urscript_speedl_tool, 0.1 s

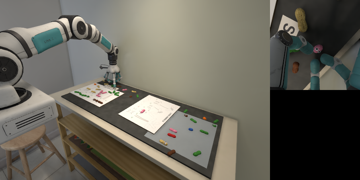R -161 429 1048, 0 100 0, 87 0 50, 21, tips 0 -18 133, 113 -36 129, 11 15 133, -11 15 133, -113 -37 129. Base. Camera 453, 1 43 90, 100 -3 0

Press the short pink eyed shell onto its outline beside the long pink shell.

speedl(in_tool([-0.006, 0.004, 0.006, 0.07, -0.05, 0.39]), a=5)
rq_move(222)
set_thumb([0.000, 0.000, 0.000])
set_index([0.000, 0.000, 0.000])
set_middle([0.000, 0.000, 0.000])
set_ring([0.000, 0.000, 0.000])
set_little([0.000, 0.000, 0.000])
set_base([0.000, 0.000, 0.00])
